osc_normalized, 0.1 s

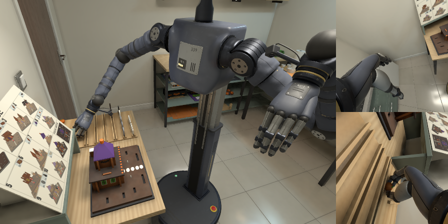R 505 -440 28, 46 -37 -81, 63 78 0, 19, tips 14 27 124, 24 63 126, 6 59 125, -10 41 64, -21 39 58. L 288 427 447, 0 0 -100, -100 0 0, 96, tips 15 12 123, 21 -106 124, 4 -106 125, -13 -107 122, -28 -104 102. Base. Camera 720 514 731, -58 -61 -54, -73 68 3

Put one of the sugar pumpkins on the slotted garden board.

[-0.002, 0.000, 0.024, 0.000, 0.000, 0.000, 0.94, 0.000, 0.000, 0.000, 0.000, 0.000, 0.000, 0.000, 0.000, 0.000, 0.000, 0.000, -0.009, 0.001, 0.006, -0.009, 0.000, 0.000, 0.000, 0.000, 0.000, 0.000, -1.00, 0.000, 0.000, 0.000, 0.000, 0.000, 0.000, 0.000, 0.000, 0.000, 0.000, 0.000, 0.000, 0.000, 0.000, 0.000, 0.000, 0.000, 0.000]
